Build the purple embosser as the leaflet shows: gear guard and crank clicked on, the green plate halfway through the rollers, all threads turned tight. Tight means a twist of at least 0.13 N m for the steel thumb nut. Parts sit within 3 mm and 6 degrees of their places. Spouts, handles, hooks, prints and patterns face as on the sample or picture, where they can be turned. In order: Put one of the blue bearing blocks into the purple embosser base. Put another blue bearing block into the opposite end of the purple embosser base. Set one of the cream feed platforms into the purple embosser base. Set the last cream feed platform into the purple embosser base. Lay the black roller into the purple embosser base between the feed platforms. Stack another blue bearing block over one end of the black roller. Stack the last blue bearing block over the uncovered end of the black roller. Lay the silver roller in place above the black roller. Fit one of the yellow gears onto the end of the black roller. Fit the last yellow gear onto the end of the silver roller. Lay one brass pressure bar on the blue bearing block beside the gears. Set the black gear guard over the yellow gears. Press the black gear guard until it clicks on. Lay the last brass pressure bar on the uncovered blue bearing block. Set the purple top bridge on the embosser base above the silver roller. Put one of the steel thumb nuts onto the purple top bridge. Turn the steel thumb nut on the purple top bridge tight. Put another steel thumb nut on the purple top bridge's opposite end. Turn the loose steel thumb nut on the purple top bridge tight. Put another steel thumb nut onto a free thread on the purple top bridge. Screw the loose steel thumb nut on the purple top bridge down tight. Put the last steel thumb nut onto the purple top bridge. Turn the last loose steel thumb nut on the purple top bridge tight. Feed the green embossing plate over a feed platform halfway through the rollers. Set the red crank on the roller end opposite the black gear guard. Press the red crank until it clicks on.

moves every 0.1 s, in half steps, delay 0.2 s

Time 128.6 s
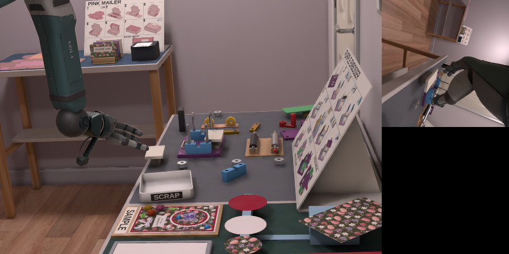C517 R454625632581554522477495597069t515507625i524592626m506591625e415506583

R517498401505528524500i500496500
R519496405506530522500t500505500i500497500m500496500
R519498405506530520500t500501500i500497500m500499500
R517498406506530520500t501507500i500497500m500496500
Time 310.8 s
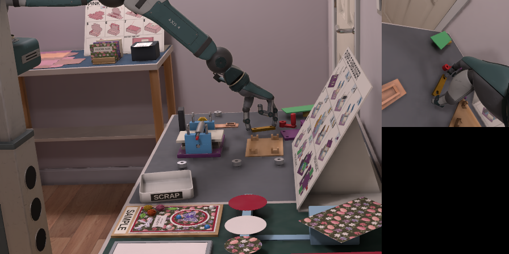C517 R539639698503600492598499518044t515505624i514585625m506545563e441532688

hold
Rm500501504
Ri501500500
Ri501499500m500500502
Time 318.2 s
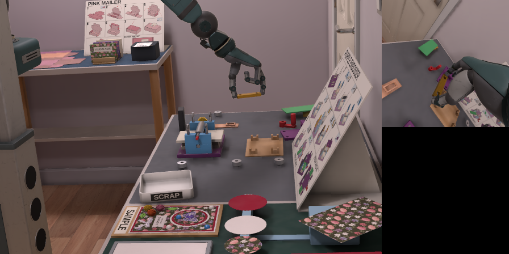C517 R526612689501600494599499510044t515506624i515587626m506544563e433497683

R423500433501514501500
R423500430500514503500
R423500430500514503500
R425500431500516500500
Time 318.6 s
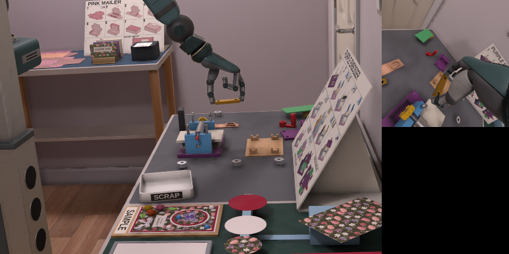C517 R511612677501600494600499502044t515506624i515587626m506544563e429489678

R433500440500514500500
R445500451501512501500
R464502466500508503500
R481506479499504501500
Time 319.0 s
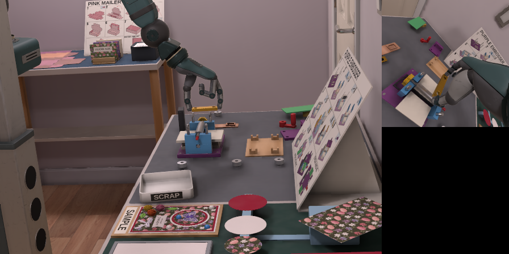C517 R494612662500600495599499490044t515506624i515587626m506544563e422482671

R494504492
hold
R499500499
hold
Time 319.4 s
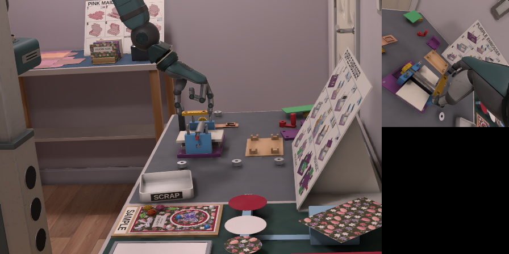C517 R490613659500600495599500487044t515506624i515587626m506544563e422482669

B501500500
B510500500
B525500500
B539500500
B544500500
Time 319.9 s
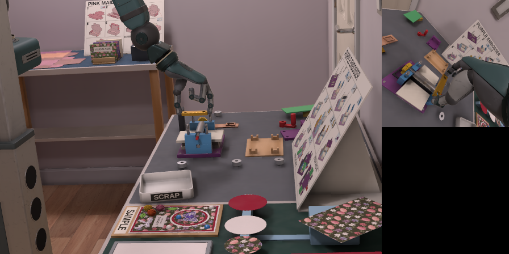C517 R490613659500600495599500487044t515506624i515587626m506544563e422482671

B540500500
B527500500
hold
hold
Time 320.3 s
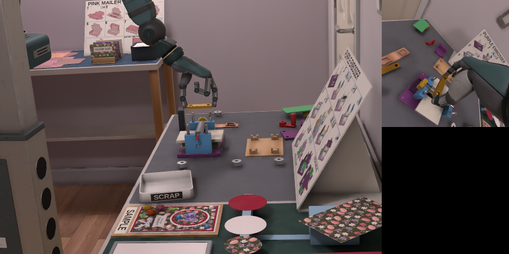C517 R495613678500600495599500487044t515506624i515587626m506544563e426482690

hold
Rt499509500i501492500m500501500
R502500504500500500500
hold
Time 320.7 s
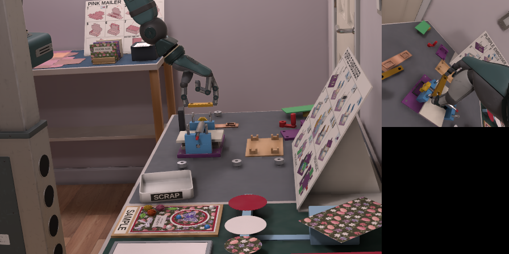C517 R495613678500600495599500487044t515506624i515587626m506544563e426482690

hold
hold
hold
R500504500
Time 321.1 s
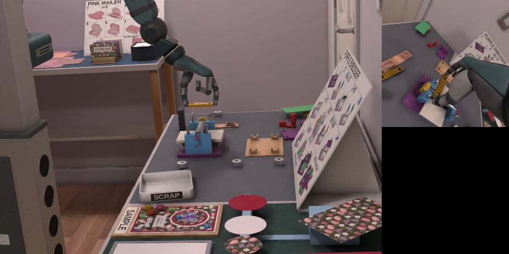C517 R495613679500600495599500487045t514506624i516587626m506545563e426482690

R500510500501502499500
R500512500
R500510500501502499500t501508500
R501506499
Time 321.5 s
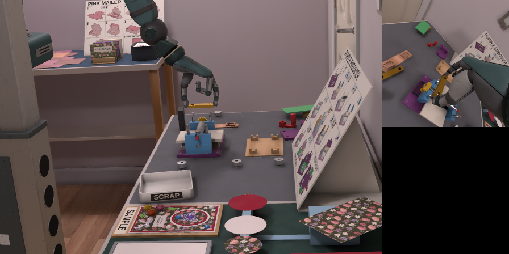C517 R495614679500600495599499486045t514506624i516587626m506545563e427483690

hold
hold
hold
hold
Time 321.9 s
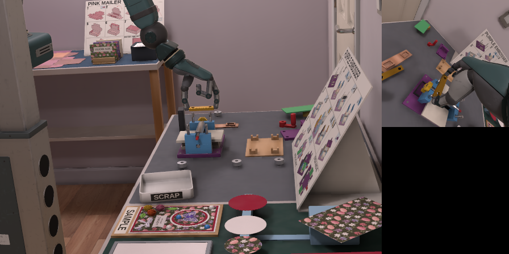C517 R495615679500600496599499485045t514506624i516587626m506545563e428484689

hold
Rt502509500i500492500
hold
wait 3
R497502500
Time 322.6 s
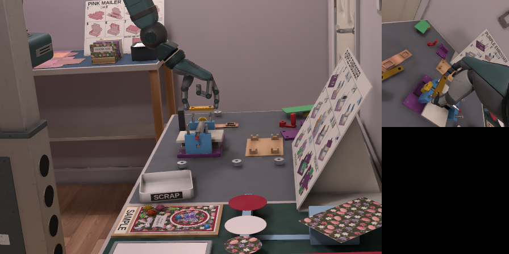C517 R495615679500600496599499485045t516506624i515587626m506545563e428484689

R496506499
R499510499
R500512500
R500510500499498499500
R500508500
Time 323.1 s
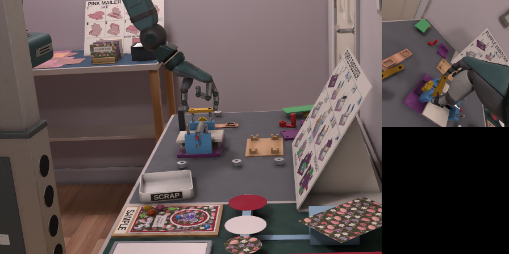C517 R495617679500600496599499485045t516506624i515587626m506545563e429485689

R500504500500500500500
hold
hold
R499506499
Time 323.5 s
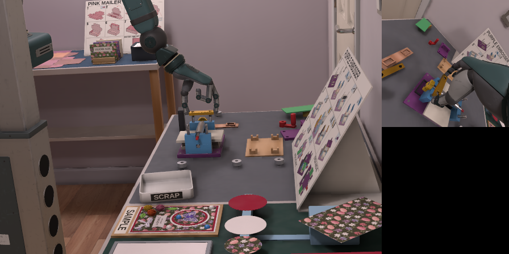C517 R495619679501600495599499486045t516506624i515587626m506545563e430486689

R499514499
R500516500
R500512500
R500506500t499509500
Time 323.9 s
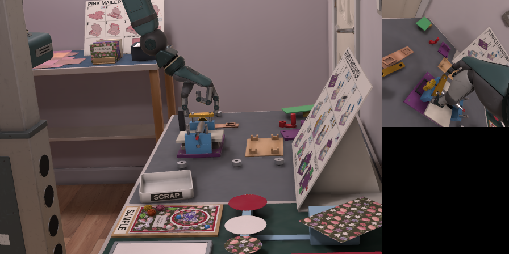C517 R495621679501600495599499486045t516506624i515587626m506545563e430487689

hold
hold
hold
hold
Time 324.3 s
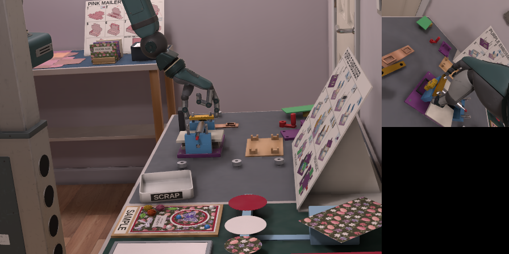C517 R495622679501600495599499486045t515506624i515587626m506545563e431489689

R500504500
R500510500
R500512500
R500510500
hold
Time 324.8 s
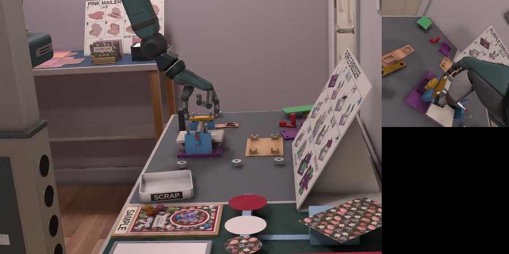C517 R495623679501600495599499486045t515506624i515587626m506545563e432489689

hold
Rt500506500i500494500
Rt500502500i500498500
Rt500499500i500501500
Rt500497500i500503500
Rt500495500i500505500
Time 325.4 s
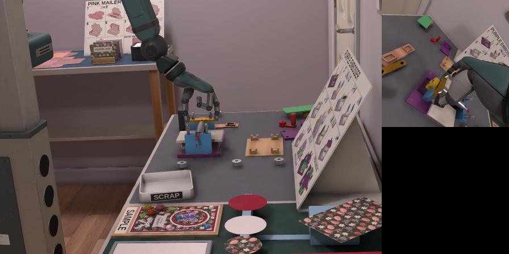C517 R495624679501600495599499486047t515505624i515588625m506545563e432490688

Rt500494500i500506500m500499505
Rt500496500i500504500m500498507
Rm500498507
R500498500m500500506
R500484500m500500505
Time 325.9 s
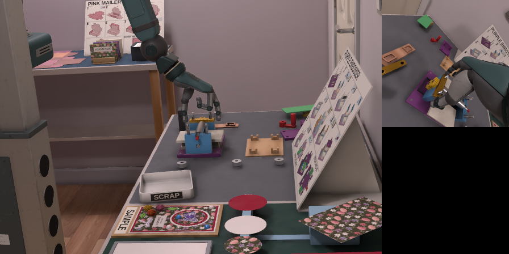C517 R495624679501600495599499486054t515499624i515594626m506544568e432491688

R500466500
R500450500
R499444499t501506500i500495500
R494458492503504500500t501512500i500489500
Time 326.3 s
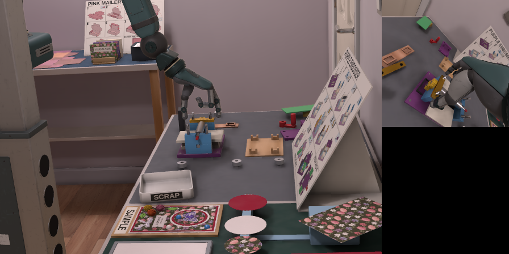C517 R495621679501600495599498486054t515499624i515594626m506543574e431488689

R488478483504512498500t500512500i500489500
R482492469508520497500t500504500i500497500
R476498458511526494500t500516499i501485499m500500498
R472500451513530493500t500504500i500495500m499500500
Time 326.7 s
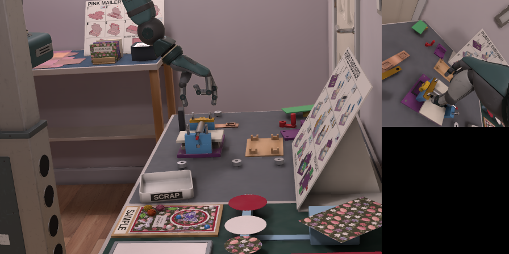C517 R494612677501600497598498482040t515509624i515585626m506543574e426481689

R469500448514532491500t501517498i501482498m500500498
R467502447515534493500t500495500i500505500m500500501
R469502446515534493500
R469500446513532493500i499510501
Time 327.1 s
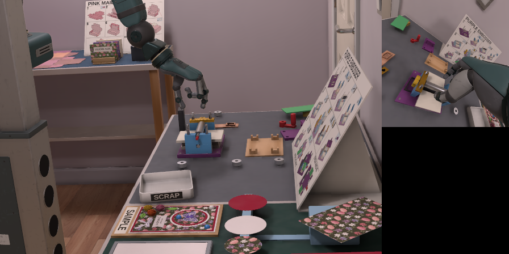C517 R487612666508599507590496458021t515521624i516572625m506543573e423480682

R467500447511532491500
R466500446512532490500
R467500447512532490500
R469500451511530491500
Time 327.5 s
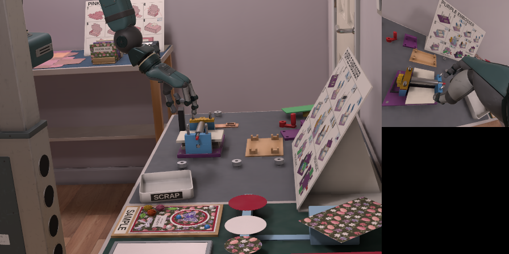C517 R482612657516598513579496439033t515513624i515581626m506543574e421480677

R473502458510526493500
R482504472507516496500
R490508485503508497500
R494506492501504499500
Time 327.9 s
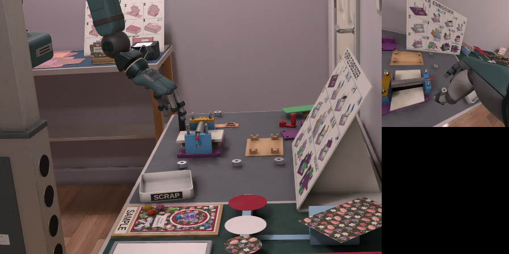C517 R476612647526595517563497423034t515513624i515581626m506543574e418480671

hold
hold
hold
hold
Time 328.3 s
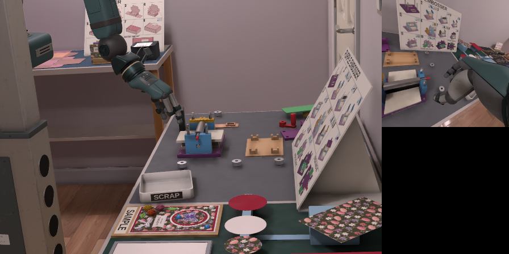C517 R475613645528594518560498420034t515513624i515581626m506543574e418481670

B506500499
B517500498
B529500496
B539500494
B549500493
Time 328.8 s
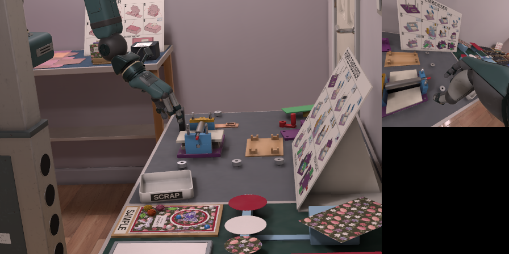C517 R475613647528594518560498420034t515513624i515581626m506543574e418481673

R500500500 B556500492
B562499491
B564499490
B565499492
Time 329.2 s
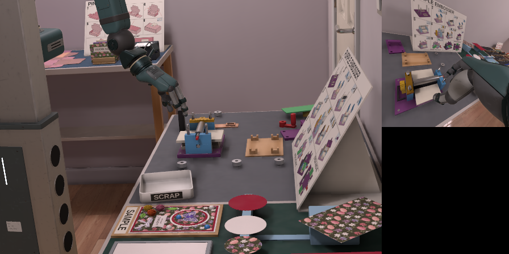C517 R480613668528594517558498418034t515513624i515581626m506543574e424481697

B563500493
B560500492
B554499492
B546499492
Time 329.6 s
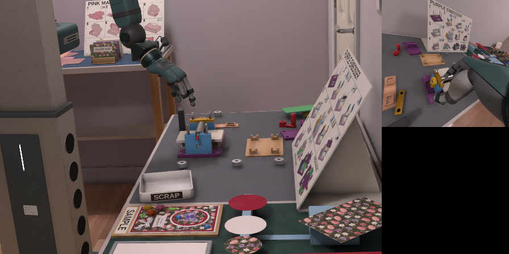C517 R486613692529594516556497417034t515513624i515581626m506543574e431481722

B536500496
B526500499
B514500499
B506500496
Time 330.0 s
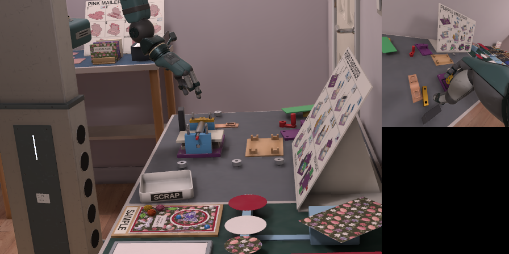C517 R489613707529594516554497416034t515513624i515581626m506543574e434481735

B509500487
B520499474
B532499461
R502500504 B542498451
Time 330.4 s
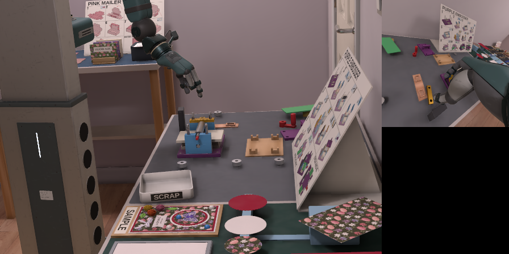C517 R490613709529594516553498415034t515513624i515581626m506543574e435481739

B550497441
R499500499 B556497433
B561496429
R500500500500500500500 B563496425
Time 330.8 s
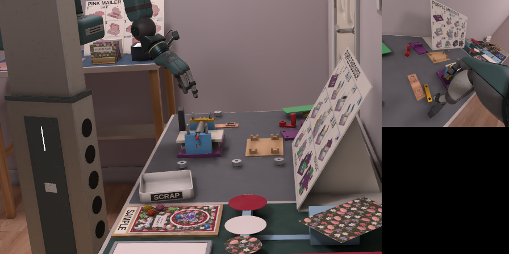C517 R487613709531594511540498408034t515513624i515581626m506543574e437481746

B563496425
B560496428
B556496432
B551497440
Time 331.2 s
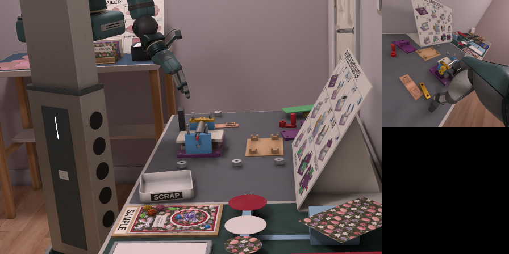C517 R483613711533594503516497401034t515513624i515581626m506543574e445481760

B544497450
B534498460
R499500499 B523499473
R499500499 B512499487
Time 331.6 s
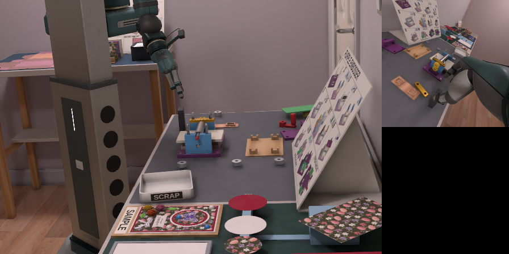C517 R480613713533594497498497400034t515513624i515581626m506543574e451481767

R501500499
R500500500
hold
hold
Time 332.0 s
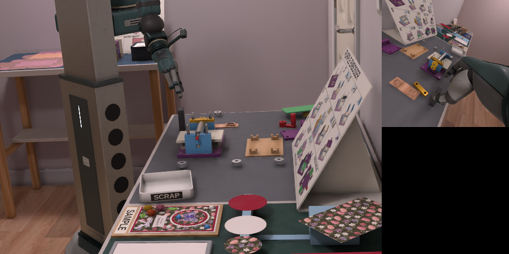C517 R480613713533594496495497400034t515513624i515581626m506543574e452481769

hold
R500518500 B500500500
R499536499
R499540499
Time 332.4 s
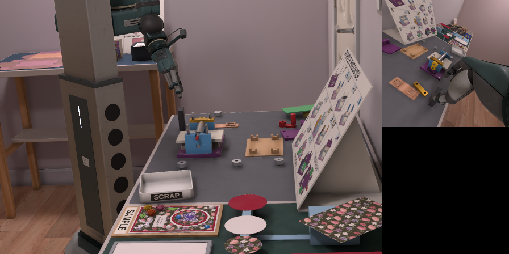C517 R480613713533594496495498400034t515513624i515581626m506543574e452481769

R500536500
R499520501
R499506501
R500500500
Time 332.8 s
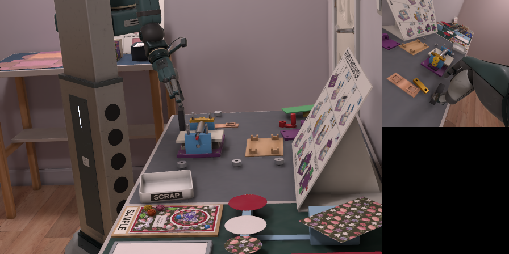C517 R480620713533594496495498400034t515513624i515581626m506543574e454487764

hold
hold
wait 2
R499510501
R499520501
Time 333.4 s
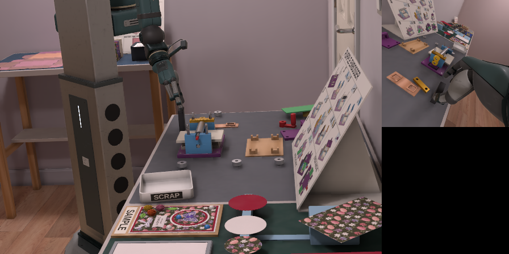C517 R480621713533594496495498400034t515513624i515581626m506543574e454488764

R500530500
R500534500
R500530503
R500520500
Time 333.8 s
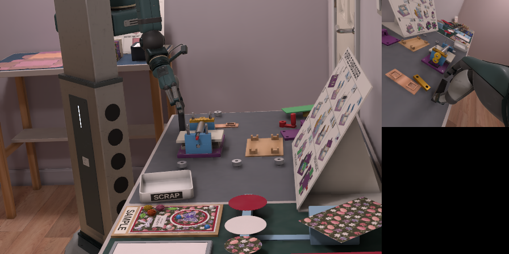C517 R480627714533594496495498400034t515513624i515581626m506543574e455493761

R500510500
R499504501
hold
hold
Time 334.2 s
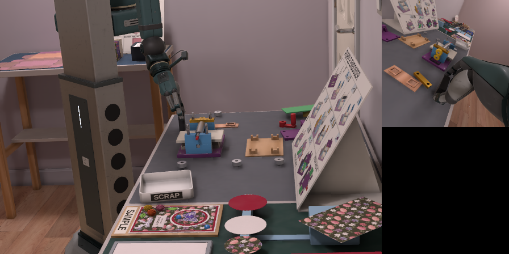C517 R480630714533594496495497400034t515513624i515581626m506543574e455495759

hold
Rt500506500i500495499
hold
Rt500506500i500495500
Rt500504500i500496500
Rt500503500i500496500
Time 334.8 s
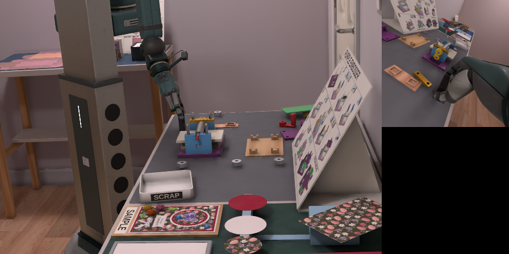C517 R480630714533594496495497400027t515518624i515577625m506543574e455496759

Rt500503500i500495500
Rt500501500i500498500
Rt500507499i501493499m500500498
Rt501513497i502487497m500500497
Rt501515497i502485497m500500497
Rt501516497i502485497m500500497
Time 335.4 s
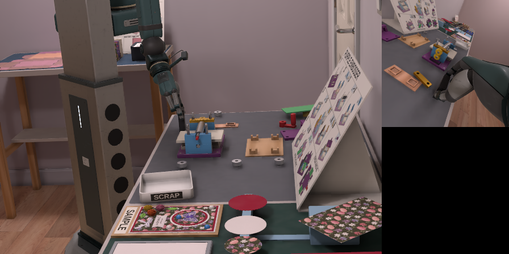C517 R480630714533594496495498400022t515521624i516573625m506543572e455496759

Rm500500497
Ri501485497m500500497
Rm500500497
hold
R500492500m500500497
R500476500
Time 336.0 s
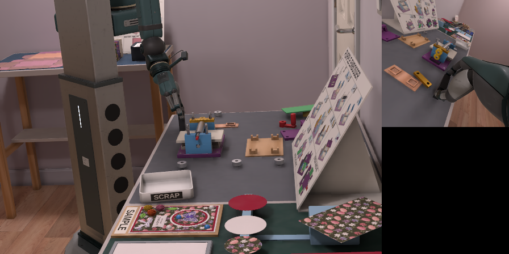C517 R480630714533594496495498400021t515521624i515573625m506544568e455496759

R500454500m500500497
R500428500
R500412500
R501408499m500501499
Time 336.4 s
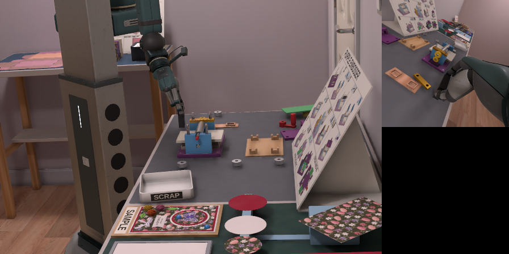C517 R480623714533594496495497400021t515521624i515573625m506544564e454487764

R501424499
R500448500
R500470500
hold
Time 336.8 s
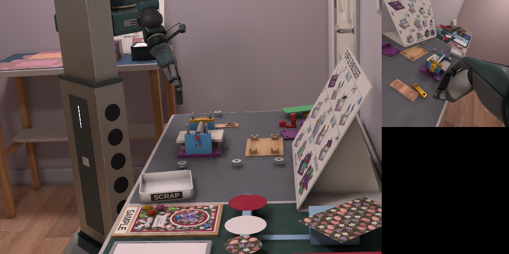C517 R480605714533594496495497400022t515521624i515573625m506544563e450474774

hold
hold
hold
B498500503
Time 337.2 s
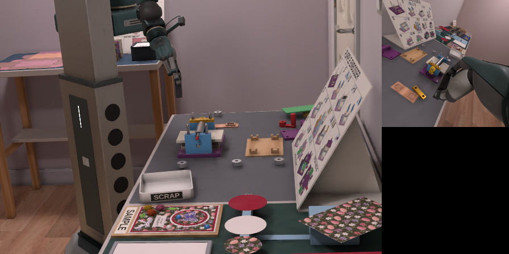C517 R480603714533594496495498400022t515521624i515573625m506544563e450473775

B493500509
B486500519
B478499529
R500500500 B471499539
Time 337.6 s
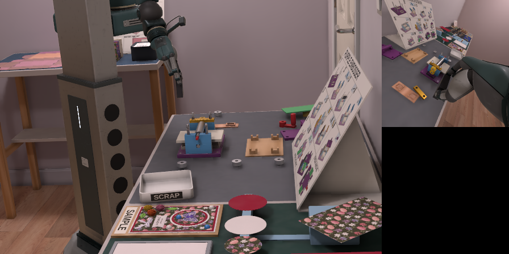C517 R480603714533594496496497400022t515521624i515573625m506544563e449473774

B464499546
B458498554
B453497563
R501500499 B449497569
